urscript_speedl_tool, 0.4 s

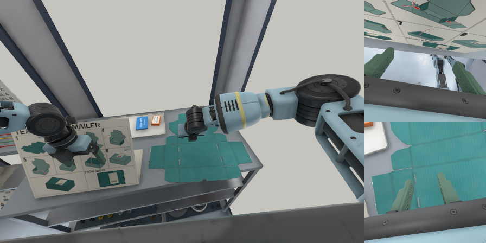R 30 472 421, -9 88 46, 99 3 13, 46. L -354 427 252, 1 100 0, 100 -1 8, 110. Base. Head -5 42. Camera 599, 0 67 74, 100 0 0

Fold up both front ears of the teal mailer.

speedl(in_tool([-0.005, 0.001, -0.003, 0.01, 0.11, 0.01]), a=5) # right
rq_move(149) # right
speedl(in_tool([0.000, 0.000, 0.000, 0.00, 0.00, 0.00]), a=5) # left
rq_move(0) # left
set_base([0.000, 0.000, 0.000])
set_head([0.00, 0.00])
